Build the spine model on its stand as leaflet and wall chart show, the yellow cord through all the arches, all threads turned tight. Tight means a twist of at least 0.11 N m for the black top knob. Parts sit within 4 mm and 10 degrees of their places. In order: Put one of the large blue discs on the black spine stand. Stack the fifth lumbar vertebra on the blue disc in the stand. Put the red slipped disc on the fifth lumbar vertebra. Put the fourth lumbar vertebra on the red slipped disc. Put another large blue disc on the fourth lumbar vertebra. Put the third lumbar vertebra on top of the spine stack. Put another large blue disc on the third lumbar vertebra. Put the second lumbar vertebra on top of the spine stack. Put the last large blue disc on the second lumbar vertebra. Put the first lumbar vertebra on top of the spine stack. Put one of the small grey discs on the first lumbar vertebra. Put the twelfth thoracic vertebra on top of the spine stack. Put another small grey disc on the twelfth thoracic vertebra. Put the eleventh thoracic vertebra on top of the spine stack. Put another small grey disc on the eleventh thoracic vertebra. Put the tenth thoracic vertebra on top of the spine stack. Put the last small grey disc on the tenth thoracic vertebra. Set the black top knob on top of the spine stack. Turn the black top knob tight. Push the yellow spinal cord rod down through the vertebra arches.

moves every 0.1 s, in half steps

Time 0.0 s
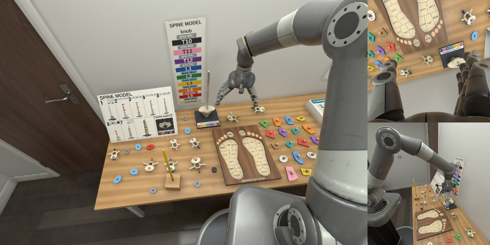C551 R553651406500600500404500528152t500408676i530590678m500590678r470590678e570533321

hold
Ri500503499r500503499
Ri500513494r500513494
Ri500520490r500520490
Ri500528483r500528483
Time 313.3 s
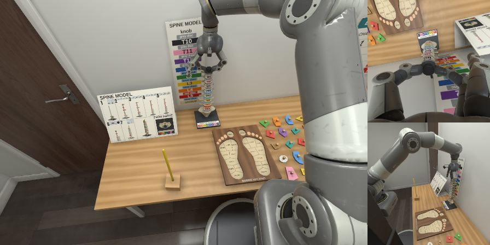C551 R519621431500600500403500522022t500475657i530600675m500521659r470600675e560534343

R503500504500552500500
R502500502500528500500
hold
hold
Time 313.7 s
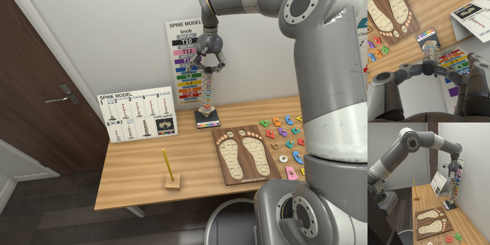C551 R519621431500600500408500539022t500475657i530600675m500521659r470600675e559533342

R500502502500496500500t500502499m500493497
R500500502500494500500t500501500m500498499
R500500502500492500500t500499500m500501500
R502502502500490500500t500498500m500502500
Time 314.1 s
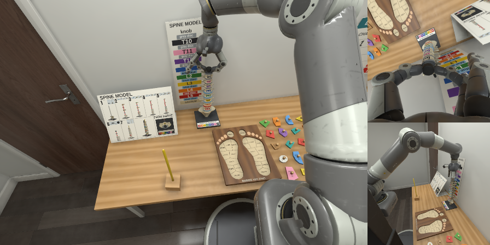C551 R519621431500600500406500535025t500474657i530600675m500522660r470600675e559533342

R502502502500478500500t500497500m500503500
R500500502500460500500t500496500m500504500
R500498500500434500500t500496500i500512493m500506500r500512493
R500498498500410500500i500518488r500518488
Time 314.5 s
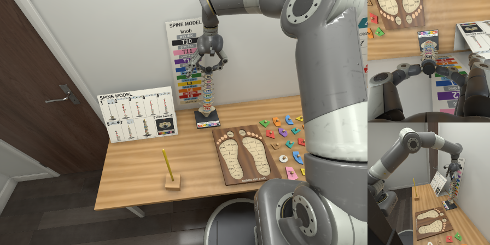C551 R520621431500600500400500496033t500470657i530606671m500527660r470606671e561534343

R500500498500402500500i500517488m500503500r500517488e517510507
R500500498500402498500i500510492r500513490
R500498498500402498500r500509493
R500498498500402500500r500506495
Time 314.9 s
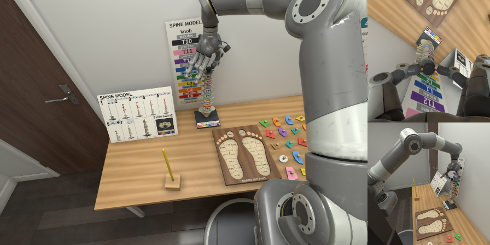C551 R519621431500600500431500428037t500469657i530616664m500529660r470623659e564535344

R502500500500408500500i500505496
R502500500500424500500i500505496e515508508
R500500500500446500500i500505496r500501499
R500500500500472500500i500505496
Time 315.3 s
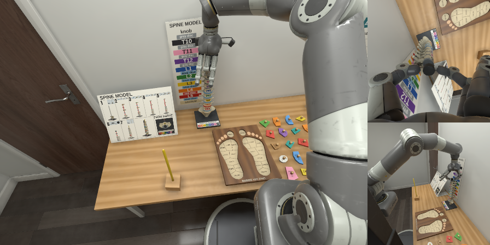C551 R520621431500600500475500403037t500469657i530621661m500529660r470624658e567537345

Ri500504496
hold
Ri500504496r500502498
R500500500500502500500t500506500i500504496m500495500
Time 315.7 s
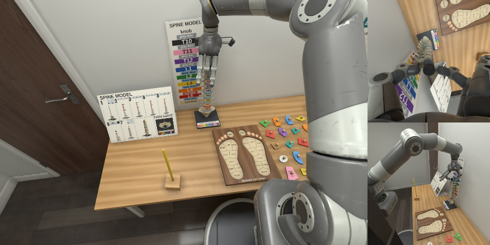C551 R520621431500600500476500403036t500469657i530621661m500529660r470623659e567537345

R500500498500504500500t500512500i500504496m500488500r500502498
R500500498500508500500
R500498500500508500500t500506500m500498500
R500500500500512500500t500497499i500504497m500499498r500501499
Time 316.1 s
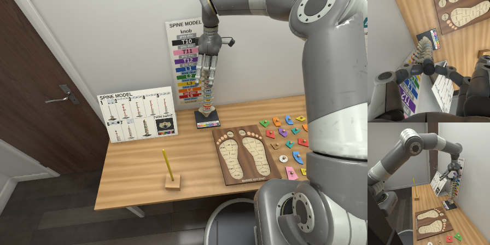C551 R520621431500600500470500404024t500476659i530620661m500523661r470622659e566537345

R500502500500526500500t500499498i500501499m500495496r500498501
R500500498500544500500t500500498i500495504m500492496r500494505
R498498500500570500500t500501498i500492506m500494497r500492506
R498498502500590500500t500504498i500492506m500492497r500494505
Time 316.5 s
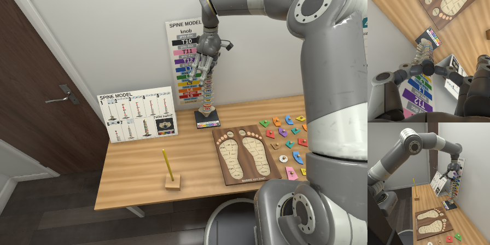C551 R520622431500600500441500420024t500475657i530617663m500521659r470614666e565536344

R498498502500598500500i500492506r500495503e488496498
R500498502500598500500t500504499i500492505m500493498r500498501
R503498504500598500500i500492505m500493498r500498501
R503500504500600500500t500504499i500493504r500494503
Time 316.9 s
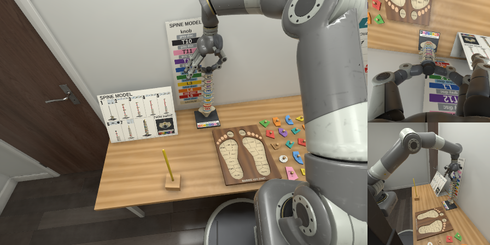C551 R519621431500600500400500491023t500475657i530606671m500521660r470608670e562535343

R501500504500592500500i500492504r500494504
R503500504500576500500r500494504e492500499
R503500504500554500500i500494503r500495503
R502500502500526500500i500494503r500499500
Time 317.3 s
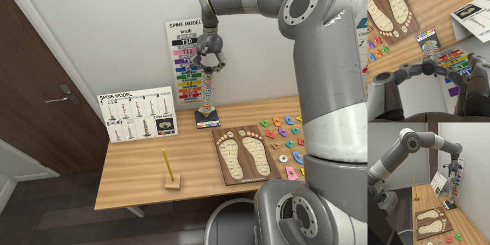C551 R519621431500600500409500541022t500475658i530599675m500521660r470601674e559534343

hold
Rr500499500
Rr500497501
R500500500500500500500r500496502
Rr500496502
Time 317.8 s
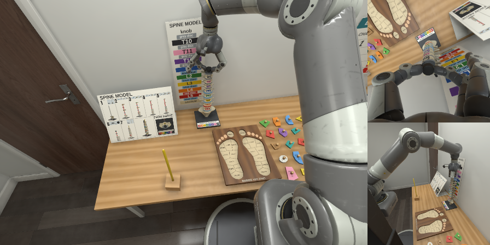C551 R519621431500600500409500542022t500475658i530595676m500521660r470599675e559534342

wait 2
R500500500500500500500
hold
Rr500498500
hold
Rm500494498r500499500
R500500502500496500500t500501499m500498499r500501500
R503500504500492500500t500499500m500501500r500502500
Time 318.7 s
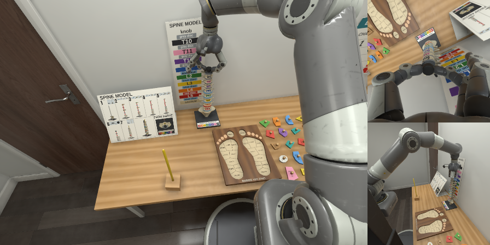C551 R519621431500600500409500541023t500475658i530595676m500521660r470595676e559533342

R503500504500490500500t500498500m500502500
R502500502500490500500t500497500m500503500
R500500500498480500500t500495501m500504500
R500500498498464498500t500495500i500513493m500506500r500512493
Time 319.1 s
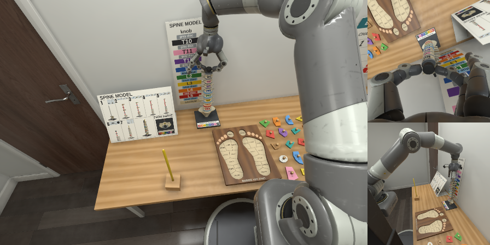C551 R520621432500600500405500531029t500472658i530595676m500524660r470596676e560534343

R500500498500438498500t500497500i500517491r500520488
R500500498500412500500t500499500i500520487r500520487
R500500498500402500500i500516489m500501500r500515489
R500500500500402500500i500513490r500510492e519506505
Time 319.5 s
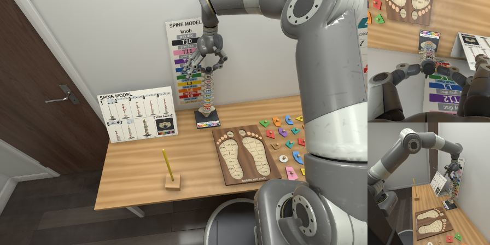C551 R520621431500600500404500472036t500469658i530616664m500529660r470617663e561535344

R500500500500402500500r500507494
R502500498500400500500i500504497
R502500498500404500500r500502498
R500500498500420500500
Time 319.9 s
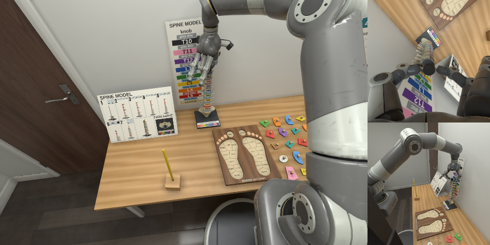C551 R520621431500600500449500414036t500469658i530623658m500529660r470624657e565536345

R502500500500440500500
R500500500500466500500i500501499
hold
hold
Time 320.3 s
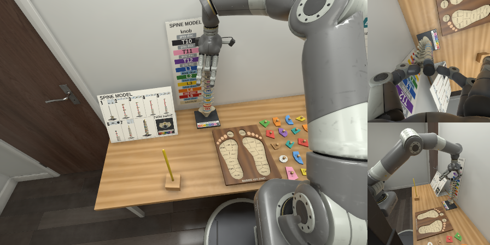C551 R520621431500600500477500403036t500469658i530624657m500529660r470624657e566536345

hold
R500498500500504500500t500504500m500496500
R500498500500508500500t500512500m500488500e504504501
R500500500500508500500t500512500m500488500
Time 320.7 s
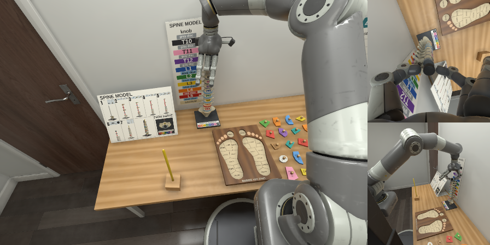C551 R520621431500600500473500404029t500473658i530625657m500525660r470624657e566537345

R500502500500510500500t500503500m500499500
R500500500500522500500t500497499i500498502m500498498r500498502
R500502500500538500500t500498498i500493506m500495496r500494505
R500500500500564500500t500501497m500493496r500493506
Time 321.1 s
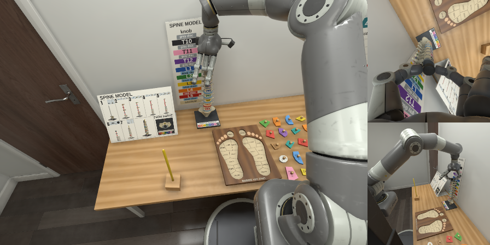C551 R520621431500600500461500408025t500475658i530624658m500523660r470623658e565536345

R500500500500588500500i500492506r500492506
R498500502500598500500t500504498i500492506m500492497r500492506
R500498502500600500500t500504499i500492506r500492506e490498498
R501498504500600500500i500492505r500492505
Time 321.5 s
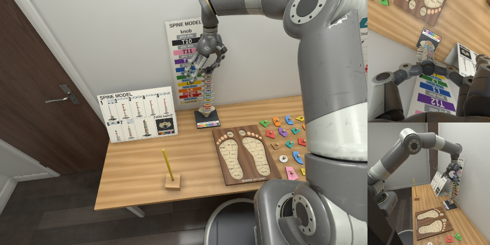C551 R519622431500600500413500451023t500475657i530614665m500521659r470614665e563535344

R501498504500600500500i500492505r500492505
R501498504500594500500i500492505r500492505
R501500504500578500500i500492505r500492505
R501500504500558500500i500492504r500492504
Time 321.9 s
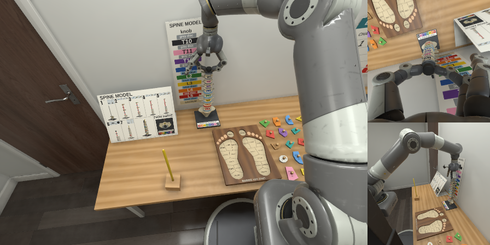C551 R519621431500600500402500522023t500475657i530605672m500521659r470604671e559534343

R503500504500532500500r500493503
Ri500496502r500495502
Ri500496502r500496502
hold
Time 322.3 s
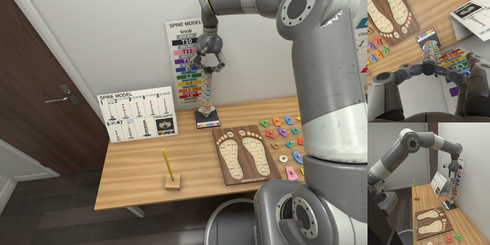C551 R519622431500600500409500541022t500475657i530596676m500521659r470595676e558534343

R500500500500500500500
hold
hold
hold
R503500504500496500500t500503499m500494498
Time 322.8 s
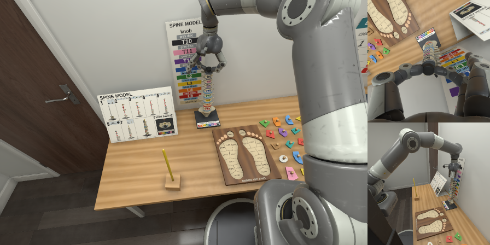C551 R519622431500600500409500542022t500475657i530595676m500521659r470594677e558534342

R503500504500492500500t500501499m500498499
R503500504500490500500t500499500m500501500
R503500504500488500500t500498500m500502500
R502500502500476500500t500497500m500503500
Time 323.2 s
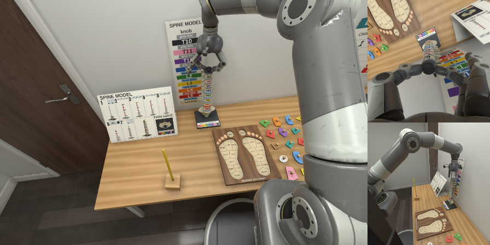C551 R520621432500600500406500534026t500474657i530595677m500523660r470594677e559534342

R500500500500460500500t500495501m500504500
R500500498500434500500t500495500i500514493m500505500r500514493
R500500498500410500500t500497500i500519490r500520489
R500500498500400500500t500499500i500518489r500519488
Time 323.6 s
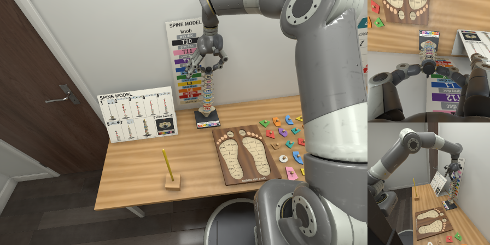C551 R520621431500600500401500488035t500469657i530606671m500527660r470605671e560534343

R500500498500400500500i500512491r500515489e519508507
R502500498500402500500i500509492r500512491
R502500500500402500500i500510492r500509493
R500500498500408500500
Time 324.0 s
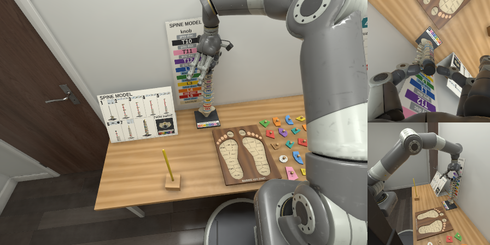C551 R520621431500600500444500417036t500469658i530622659m500528660r470623658e564536344

R500500498500424498500r500501499
R502500500500446498500i500501499r500503497
R500500500500472500500
hold
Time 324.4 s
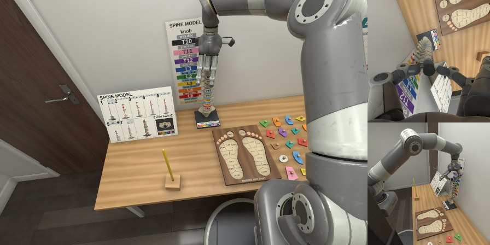C551 R520622431500600500475500403036t500469658i530624657m500528660r470622659e565536345

Rr500504496
hold
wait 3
R498498498
hold
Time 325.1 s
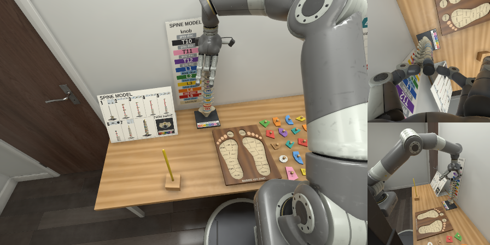C551 R520621431500600500474500403036t500469658i530625657m500528660r470622659e565536345

hold
hold
R502500500500502500500t500506500m500494500r500503497
R500500500500506500500t500512500m500488500
R500500500500508500500
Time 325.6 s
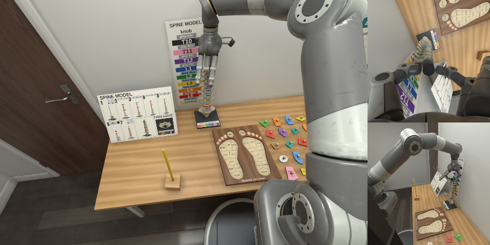C551 R520621431500600500472500404026t500474658i530625657m500523660r470622660e565536344

R500500500500510500500t500499500m500500499r500503497
R500500500500522500500t500498498i500497503m500498497r500501499
R500502500500540500500t500500498i500493506m500494496r500497502e500502502
R500500500500566500500t500502498i500493506r500494505
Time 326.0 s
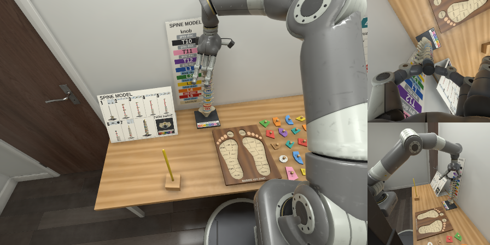C551 R520621431500600500455500411024t500474657i530622659m500522659r470619662e565536344

R500500500500588500500t500504499i500492506m500493498r500493505
R500500502500596500500t500505499i500492506m500493498r500495504
R500500502500598500500i500492506r500496503
R500500502500600500500i500492505r500494504
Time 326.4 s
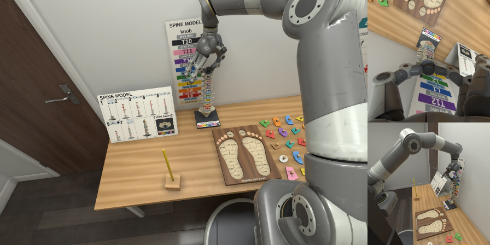C551 R519622431500600500412500453023t500475657i530614666m500521659r470612668e561535343

R500500502500600500500i500492505r500497502e490496498
R500500502500594500500i500493504m500493497
R500500502500578500500i500492504r500498501
R500500502500558500500
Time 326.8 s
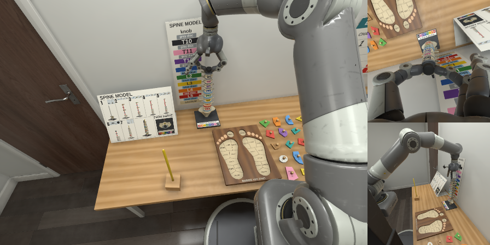C551 R519621431500600500403500524022t500475658i530604672m500521659r470608670e559534342

R500500502500530500500i500494503
Ri500494503r500497502
R500500502500500500500
hold
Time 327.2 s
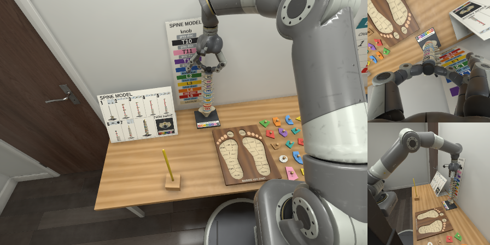C551 R519621431500600500410500543022t500475658i530596676m500521659r470604673e558534342

Rt500503498i500499500m500495498
R500500502500494500500t500501500i500501499m500498500r500501499
R500500502500492500500t500499500i500502499m500501500
R500500502500492500500t500498500m500502500
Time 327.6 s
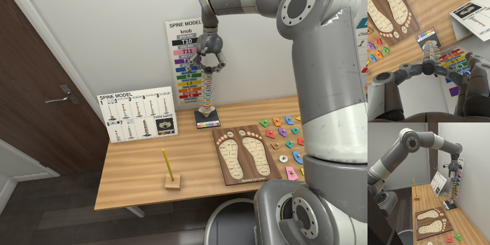C551 R519621431500600500409500541024t500475658i530596676m500522660r470603673e558533342

R500500502500488500500t500496500m500504500
R500500500500474500500t500495501i500502499m500505500r500502499
R500500498500458500500t500496500i500514492m500505500r500511493
R500500498500432500500i500517490r500514490
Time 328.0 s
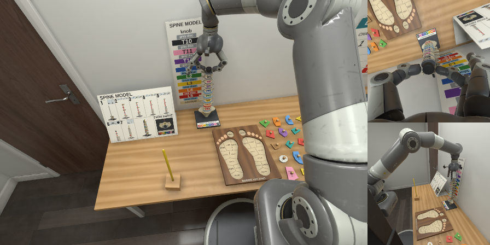C551 R519621431500600500402500522033t500470658i530600674m500527660r470608670e559534342

R500500498500410500500i500516490e517508507
R500500498500402500500i500514490
R502500498500402500500i500511492r500506495
R500500498500402498500i500508493
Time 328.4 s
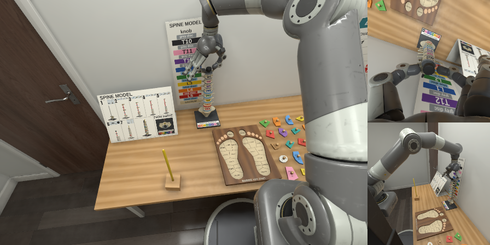C551 R520621431500600500408500461036t500469658i530618662m500528660r470614666e562535343

R500500498500402500500r500505496
R502500500500406500500i500501499r500505496e517508507
R502500500500424500500r500505496
R500500500500446500500i500503497r500505496
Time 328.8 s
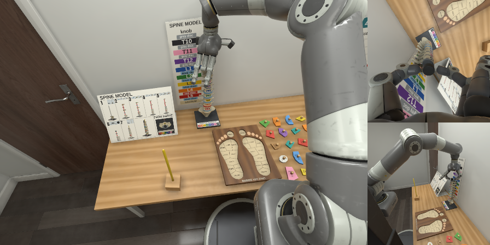C551 R520621431500600500462500407036t500469658i530621660m500528660r470619662e565536345

R498500500500472500500i500504496r500505495
Ri500504496r500504496
Rr500504496
Rr500503497
Rt500506500i500504497m500495500r500504496
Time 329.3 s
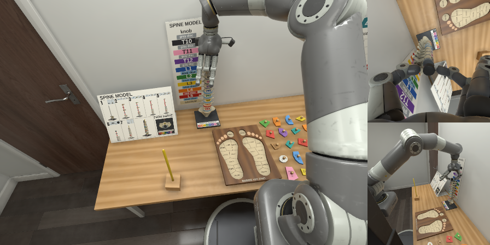C551 R520622431500600500474500403036t500469658i530621660m500528660r470621661e566537345

R500500498500504500500t500512500m500488500
R500500498500508500500t500512500
R500500500500508500500t500499500m500500499
R500500500500512500500t500498498i500498502m500499497r500503497
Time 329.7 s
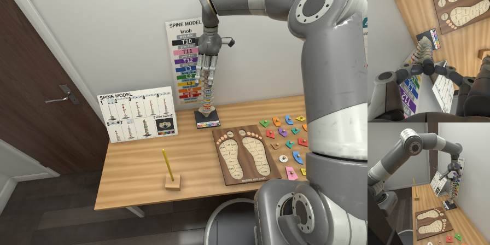C551 R520621431500600500470500405023t500476659i530624657m500522661r470620661e565537345

R500500500500524500500t500500497i500493506m500495496r500499500
R500500500500542500500t500502498m500494497r500495504
R500500500500570500500t500504499i500492506m500493498r500494504
R500498500500592500500t500504499i500492506m500493498r500496503e490496498
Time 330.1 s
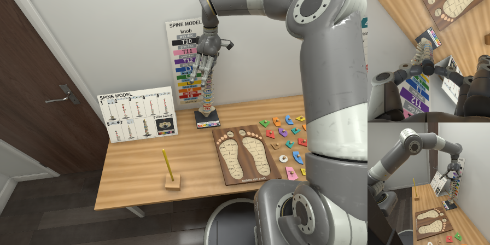C551 R520622431500600500447500415024t500475657i530618662m500522659r470613666e564536344

R500498502500600500500i500492506r500497502
R500500502500600500500t500504499i500492505m500493498
R500500502500600500500i500492505
R500500502500600500500i500492505r500502499
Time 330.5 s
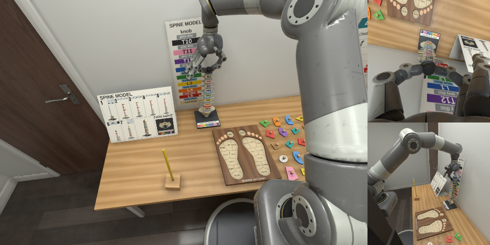C551 R519622431500600500403500475023t500475657i530608669m500521659r470606672e561534343

R500500502500588500500i500492505e490498498
R500500502500570500500
R500500502500544500500
hold
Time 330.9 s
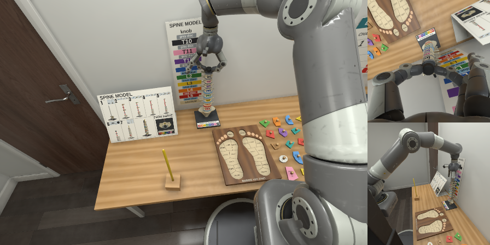C551 R519621431500600500407500537022t500475658i530600675m500521659r470608670e558534342

R500500502500502500500
hold
Ri500500499
R500500502500496500500t500502499m500497499
R500500502500494500500t500499500i500501500m500500501
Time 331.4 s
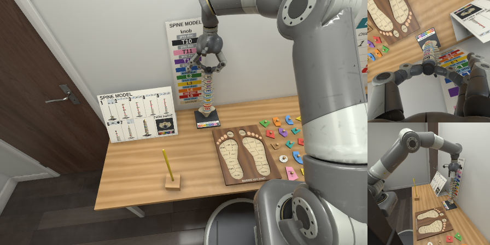C551 R519621431500600500408500538023t500475658i530599675m500521660r470608670e558534342

R500500502500492500500t500498500i500501500m500502500
R500500502500490500500t500497500m500503500
R500502500498482500500t500496500m500504499
R500502498498468500500t500495500i500508495m500505500r500505496
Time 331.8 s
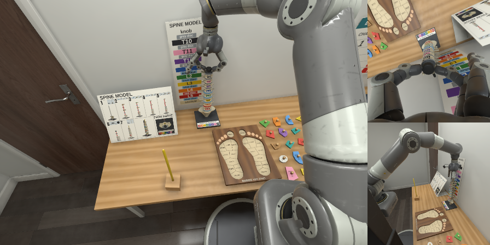C551 R519621431500600500405500530028t500472658i530600675m500524660r470608670e559534342

R500500498500446500500t500497500i500515491r500509494
R502500498500418500500i500519487m500503500r500509493
R502500498500402500500m500502500r500511491
R500500498500400500500r500509493e519508507
